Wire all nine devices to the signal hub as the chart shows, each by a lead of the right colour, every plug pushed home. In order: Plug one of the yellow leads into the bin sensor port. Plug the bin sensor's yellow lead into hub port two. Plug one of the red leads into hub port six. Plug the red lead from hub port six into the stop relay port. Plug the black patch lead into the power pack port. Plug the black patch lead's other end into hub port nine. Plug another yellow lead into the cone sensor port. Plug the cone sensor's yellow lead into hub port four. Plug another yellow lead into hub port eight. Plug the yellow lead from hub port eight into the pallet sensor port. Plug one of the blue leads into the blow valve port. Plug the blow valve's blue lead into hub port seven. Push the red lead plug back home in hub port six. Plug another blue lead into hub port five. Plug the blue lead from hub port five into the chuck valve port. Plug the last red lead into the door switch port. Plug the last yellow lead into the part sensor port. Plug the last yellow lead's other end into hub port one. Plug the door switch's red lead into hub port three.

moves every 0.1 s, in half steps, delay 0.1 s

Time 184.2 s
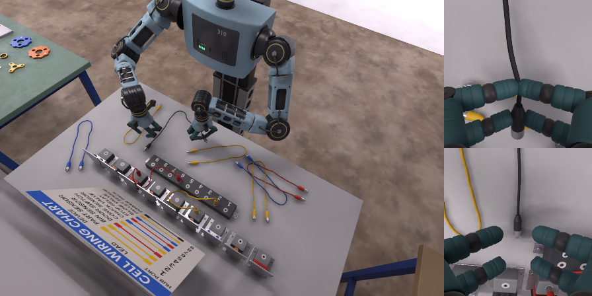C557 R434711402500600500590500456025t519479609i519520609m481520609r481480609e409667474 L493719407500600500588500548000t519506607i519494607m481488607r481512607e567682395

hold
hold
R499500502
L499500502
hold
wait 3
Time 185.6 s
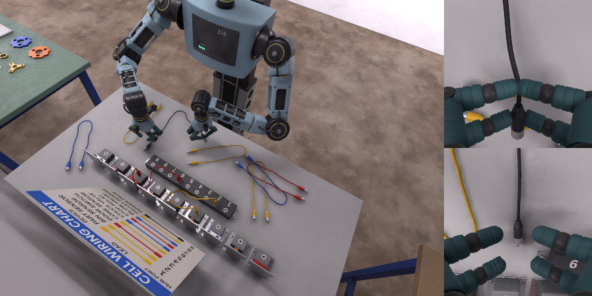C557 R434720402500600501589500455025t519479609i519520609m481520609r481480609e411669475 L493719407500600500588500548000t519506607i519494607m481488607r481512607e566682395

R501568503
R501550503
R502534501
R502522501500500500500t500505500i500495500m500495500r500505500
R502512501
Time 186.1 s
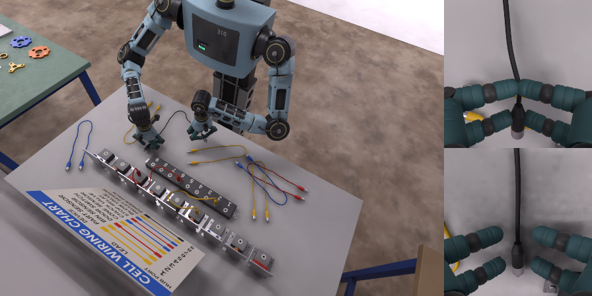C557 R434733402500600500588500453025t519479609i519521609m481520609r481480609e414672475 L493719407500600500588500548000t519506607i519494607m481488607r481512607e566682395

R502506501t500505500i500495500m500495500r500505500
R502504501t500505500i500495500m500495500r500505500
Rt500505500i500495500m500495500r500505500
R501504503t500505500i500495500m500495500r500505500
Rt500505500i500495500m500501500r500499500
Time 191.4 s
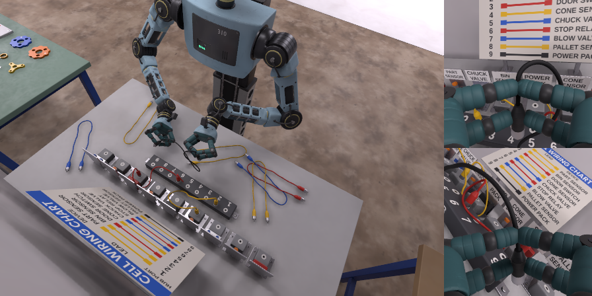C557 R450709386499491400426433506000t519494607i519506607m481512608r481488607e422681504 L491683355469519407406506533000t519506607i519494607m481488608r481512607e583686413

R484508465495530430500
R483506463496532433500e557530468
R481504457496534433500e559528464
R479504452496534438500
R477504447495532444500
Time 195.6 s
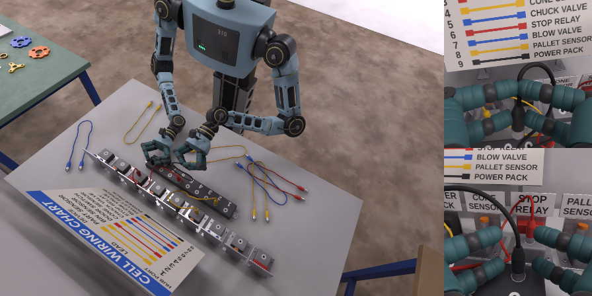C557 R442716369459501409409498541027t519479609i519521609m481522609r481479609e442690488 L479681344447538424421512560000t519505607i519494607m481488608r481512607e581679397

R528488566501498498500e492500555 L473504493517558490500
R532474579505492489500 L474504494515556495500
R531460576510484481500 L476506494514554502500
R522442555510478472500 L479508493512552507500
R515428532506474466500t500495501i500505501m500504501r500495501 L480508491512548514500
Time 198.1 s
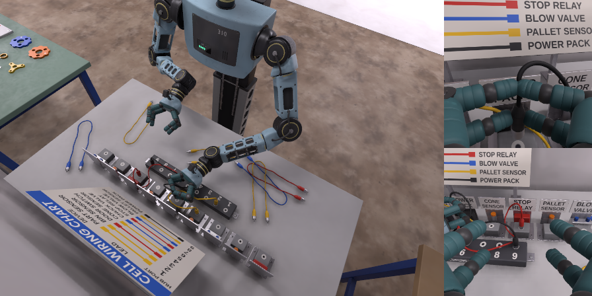C557 R452688393458534416411501545064t519460623i519540624m481540623r481460623e437688503 L469707330432508427427500568000t519505606i519494607m481488608r481512608e575677391

L500500504
hold
hold
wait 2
L499504502
L499508502497500501500
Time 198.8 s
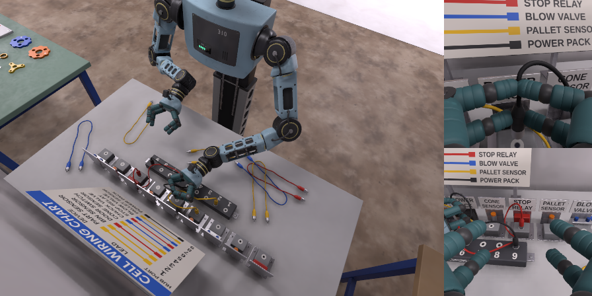C557 R452688393458534416411501545064t519460623i519540624m481540623r481460623e437688503 L469708330432508427427500568000t519505606i519494607m481488608r481512608e575677391

L498510504
L498512504496500498500
L498512504496500498500
L498512504
L501512503
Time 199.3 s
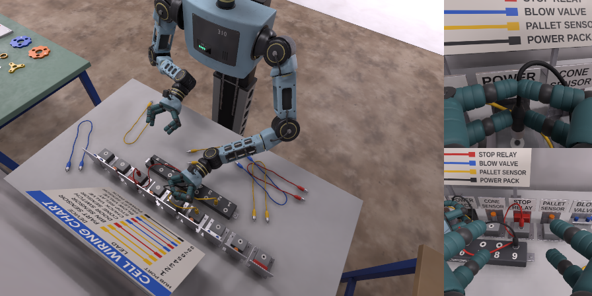C557 R452688393458534416411501545064t519460623i519540624m481540623r481460623e437688503 L468710330432508427427501568000t519505606i519494607m481488608r481512608e574678391

L501512503
L502512501
L501512503501500498500
L502512501504500495500
L502514505508500492500
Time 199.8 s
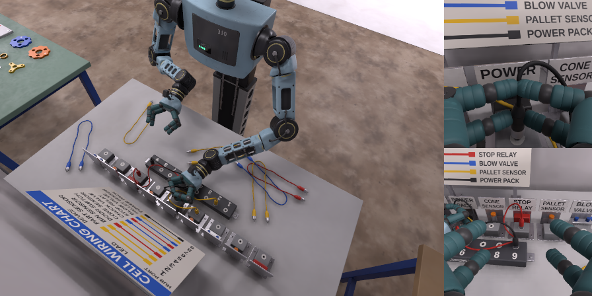C557 R452688393458534416411501545064t519460623i519540624m481540623r481460623e437688503 L468713330432508427427502568000t519505606i519494607m481488608r481512608e573678392

R499500502 L502516505508500492500
L502518505
L503520503
L503522503
hold
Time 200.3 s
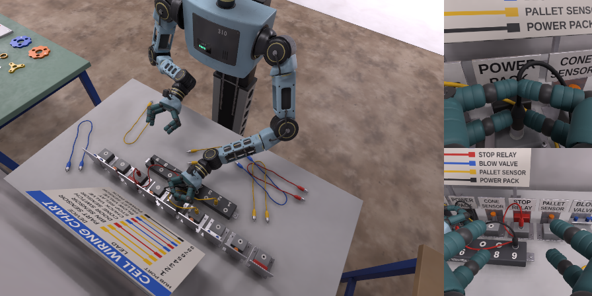C557 R452688393458534416411501545064t519460623i519540624m481540623r481460623e437688503 L469715330433513427427503568000t519505606i519494607m481488608r481512608e573678392

hold
L502508505
L500504504
hold
L501504503
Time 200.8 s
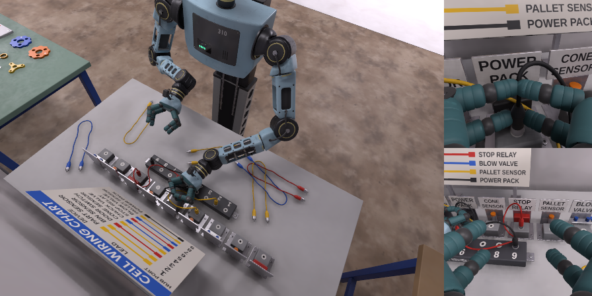C557 R452688393458534416411501545064t519460623i519540624m481540623r481460623e437688503 L469715330433513427427502568000t519505606i519494607m481488608r481512608e573678392

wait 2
L501502503m500515488
L501500503t500498498i500506494m500509493r500491493
Lt500509502i500494500m500499499r500501499
Lt500512502i500486502m500492501r500508501
L500500504t500512502i500486501m500491500r500509501
L502498505t500511502m500492501r500509502
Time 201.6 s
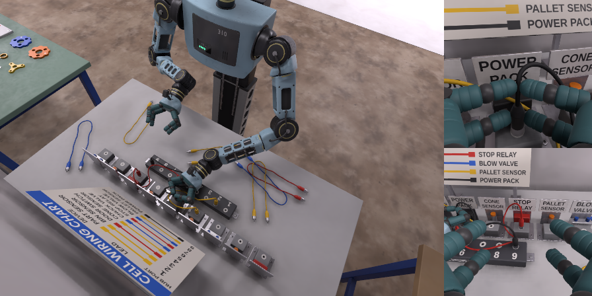C557 R452688393458534416411501545064t519460623i519540624m481540623r481460623e437688503 L469715330433513427427502568006t519512608i519489607m481485608r481514608e573678392

Lt500506501i500495501m500496501r500504501
L505496504m500499500r500501500
L503486503t499500500
L502474505t500499500
L511448515503502499500e530480485
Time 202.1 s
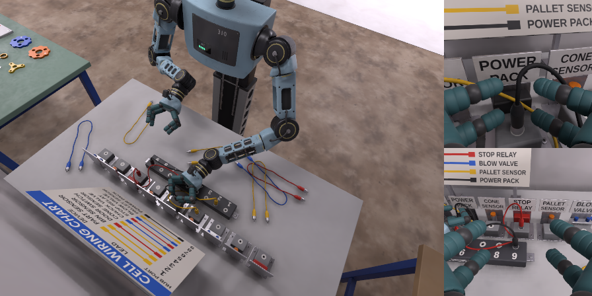C557 R452688393458534416411501545064t519460623i519540624m481540623r481460623e437688503 L469715331433513427427502568026t518521609i519479609m481479609r481521609e574678392

L523428527503504497500e554466479
L543428548509516489500e583442472
R504498502t500505495i500492492m500492492r500508492 L556442567510530481500
R513498501497500501500t500513487i500486487m500486487r500514487 L553458570504546476500
R525498502495500502500t500513488 L543470564492558473500t500505501i500496501m500495501r500505501
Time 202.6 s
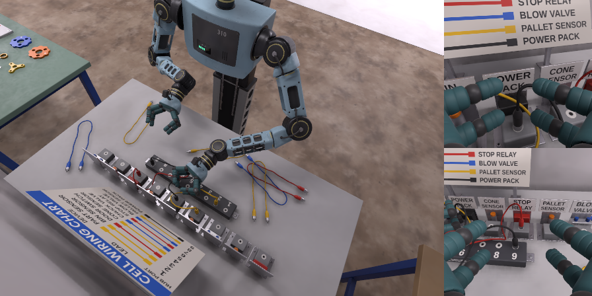C557 R451688393458534416411501545061t519461622i519539623m481538622r481462622e437688503 L474704337429519432432503573025t519520609i519479609m481479609r481521609e585671388

R540500502482498507500t500510491i500491491m500491491r500509491 L531476550479564474500t500517511i500483512m500480513r500518512
R551502502467494512500t500508496i500492495m500492495r500508495 L524478541472566475500t500516513i500482514m500475517r500519515
R559504505454488517500t500503499i500495498m500495498r500505498 L520478535464564476500t500511510m500476515
R563506509447478523500t500502499i500498499m500497499r500502499 L519478532459564478500t500506505m500483508
R563508509447468528500t500503498i500495498m500496498r500504498e463486506 L518480529457562479500m500498502r500502502
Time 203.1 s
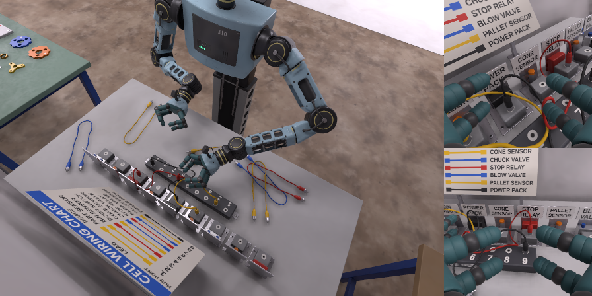C557 R459687393458519411410502543029t519478609i519523609m481523609r481477609e440689504 L481698347411527462468524592057t519536621i519463622m481457624r481538622e599656385

R561510510452458532500t500507496i500490495m500491495r500510495 L520482526454560481500m500507498
R557514509459450535500t500502499i500497499m500497499r500503499 L520484519451558482500
R553516507467444536500t500499501i500502501m500502501r500498501 L522484516451558482500m500506498
R552518507475440539500t500497502m500504503 L524484515451558483500m500503499
R547518507483436541500 L529486514451556483500e503488493
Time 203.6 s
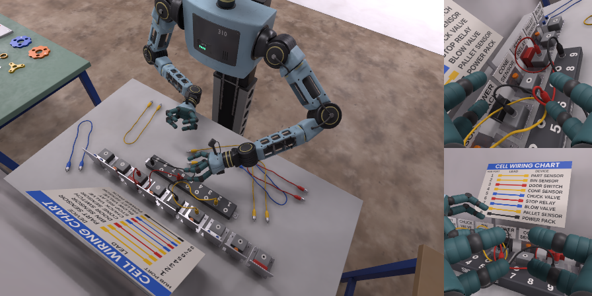C557 R472688394483483403402492518020t519481608i519518607m481518607r481482607e431686504 L484695353406532491510554584063t519539623i519460623m481459624r481540624e603657390

R542520505492436544500 L533490514449556483500
R537522505500438546500 L538492512449556483500
R533522503508440549500 L542494509448556485500
R532522502514442549500 L544498508449556483500
R528522501519444552500 L547500507449558483500
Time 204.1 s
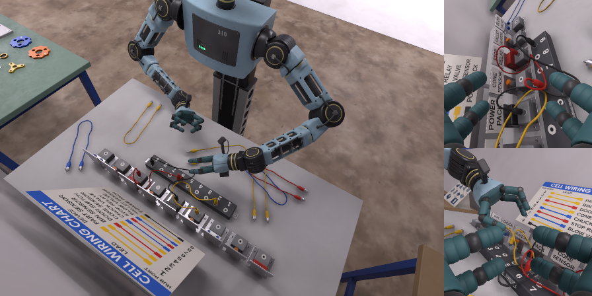C557 R482692394530479407409464479025t519479609i519521609m481520609r481479609e417678499 L491693356411544513544575550063t519539623i519460623m481460624r481540624e603654388

R526522500521448552500 L548502505449558483500
R522522500526452552500 L548504505449558483500
R519522501528456553500 L547504502449556483500t500495495i500508492m500508492r500492492
R517522501529460554500 L545504502449556481500t500487487i500513487m500514487r500486487
R516520503529464554500e502498479 L545504502450558479500i500512488
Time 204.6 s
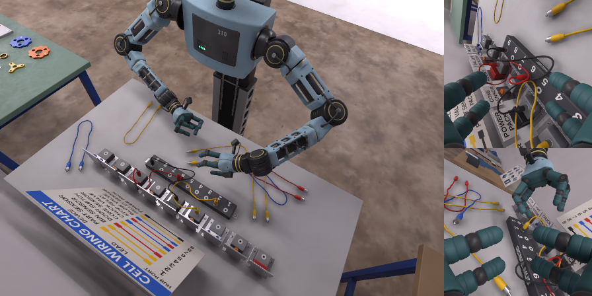C557 R488698394563509423439443444025t519479609i519521609m481520609r481479609e407668492 L500694357425560527563578500060t519538622i519462622m481461623r481539623e603651386

R514522502531468554500e511508474 L543502501452558480500t500491491i500509491m500509491r500491491
R512522503532472553500 L539502499453558478500t500492496i500508495m500508495r500492495
R509524499533474555500 L537502500453558478500t500497499i500505498m500505498r500495498
R507526499534476558500 L535502500455560477500t500497499i500502499m500502499r500499499
R504526500535478560500 L533500499455560477500t500497499i500504499m500504498r500496498
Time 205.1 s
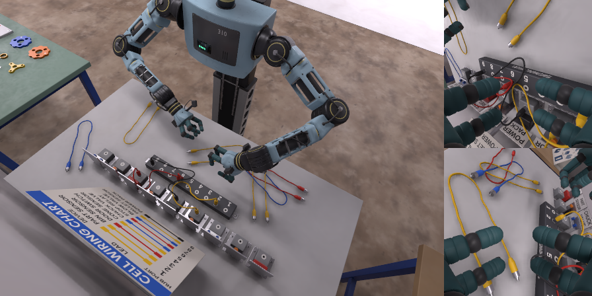C557 R492704395568548444476442422025t519479609i519521609m481520609r481479609e407668485 L509695357446579529562561450029t519523609i519477609m481477610r481523610e602648383

R502528501537482561500 L533500499458560476500t500493496i500509495m500509494r500490494
R500530500536484563500 L533498499459560474500t500498499i500503498m500503498r500496498
R497532501536484563500 L531496498460560472500t500501501i500499501m500499501r500501501
R496532500537486566500 L531494498462562473500
R493534501537488566500 L530494500462562471500
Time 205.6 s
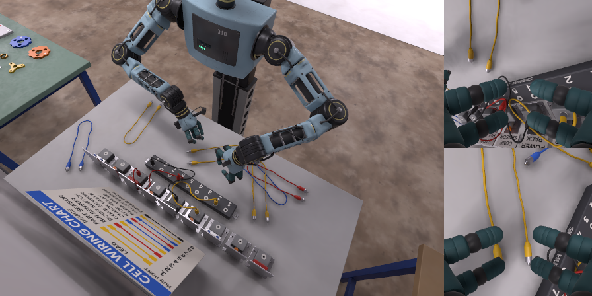C557 R492711395546583468508460409025t519479609i519521609m481520609r481479609e412666466 L517696356472594521541531414021t519519608i519482607m481482607r481517607e600647381

R493538501538490564500 L535492500464560472500
R491542501537490561500 L536492502469558472500
R493540501531492550500e571478424 L538492503475546477500
R495536502522496535500 L537494505481534483500
R497524503513498521500 L526496505489520489500
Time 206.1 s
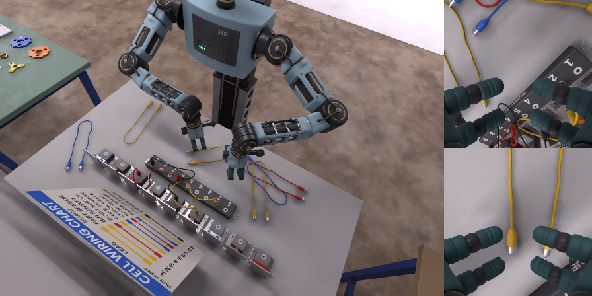C557 R489720395509599495526492404025t519479609i519521609m481520609r481479609e426661446 L524695355495600504505504400025t519521609i519480609m481480609r481520609e599645379

hold
hold
hold
hold
hold
